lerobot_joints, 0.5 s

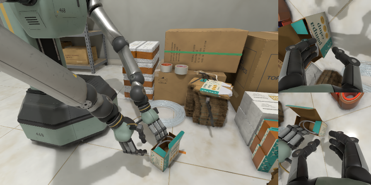R joints 70 54 -126 100 -4 -27 -141, 524 -265 164, 51 19 -84, -13 -95 -29, 25, tips 0 -22 145, 23 20 146, 0 20 146, -23 20 147. L joints 41 -5 -81 47 -17 -42 48, 577 -128 95, 47 -18 -86, -55 71 -44, 41, tips 0 30 145, 23 -30 146, 0 -29 146, -23 -29 146. Torso joints 216. Camera 627 -646 603, -24 86 -46, 97 25 -3
{"right_j1.pos": 70.0, "right_j2.pos": 53.8, "right_j3.pos": -125.9, "right_j4.pos": 99.5, "right_j5.pos": -4.3, "right_j6.pos": -27.2, "right_j7.pos": -141.0, "right_grip.pos": 20, "right_thumb_x.pos": 0.0, "right_thumb_y.pos": -22.2, "right_thumb_z.pos": 144.8, "right_index_x.pos": 23.0, "right_index_y.pos": 20.3, "right_index_z.pos": 146.4, "right_middle_x.pos": 0.0, "right_middle_y.pos": 20.3, "right_middle_z.pos": 146.5, "right_ring_x.pos": -23.0, "right_ring_y.pos": 20.3, "right_ring_z.pos": 146.6, "left_j1.pos": 40.6, "left_j2.pos": -5.0, "left_j3.pos": -81.1, "left_j4.pos": 46.9, "left_j5.pos": -16.8, "left_j6.pos": -42.0, "left_j7.pos": 48.3, "left_grip.pos": 33, "left_thumb_x.pos": 0.0, "left_thumb_y.pos": 30.2, "left_thumb_z.pos": 144.8, "left_index_x.pos": 23.0, "left_index_y.pos": -29.7, "left_index_z.pos": 145.6, "left_middle_x.pos": 0.0, "left_middle_y.pos": -28.9, "left_middle_z.pos": 146.3, "left_ring_x.pos": -23.0, "left_ring_y.pos": -28.6, "left_ring_z.pos": 146.4, "t1.pos": 215.9}

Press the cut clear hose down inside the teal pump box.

{"right_j1.pos": 70.1, "right_j2.pos": 53.8, "right_j3.pos": -125.9, "right_j4.pos": 99.6, "right_j5.pos": -4.4, "right_j6.pos": -27.2, "right_j7.pos": -141.0, "right_grip.pos": 20, "right_thumb_x.pos": 0.0, "right_thumb_y.pos": -22.6, "right_thumb_z.pos": 144.7, "right_index_x.pos": 23.0, "right_index_y.pos": 20.1, "right_index_z.pos": 146.4, "right_middle_x.pos": 0.0, "right_middle_y.pos": 20.1, "right_middle_z.pos": 146.4, "right_ring_x.pos": -23.0, "right_ring_y.pos": 20.4, "right_ring_z.pos": 146.5, "left_j1.pos": 38.9, "left_j2.pos": -2.2, "left_j3.pos": -77.2, "left_j4.pos": 49.6, "left_j5.pos": -16.8, "left_j6.pos": -38.4, "left_j7.pos": 50.5, "left_grip.pos": 31, "left_thumb_x.pos": 0.0, "left_thumb_y.pos": 29.3, "left_thumb_z.pos": 144.8, "left_index_x.pos": 23.0, "left_index_y.pos": -29.8, "left_index_z.pos": 146.9, "left_middle_x.pos": 0.0, "left_middle_y.pos": -28.7, "left_middle_z.pos": 146.3, "left_ring_x.pos": -23.0, "left_ring_y.pos": -28.2, "left_ring_z.pos": 146.4, "t1.pos": 215.5}
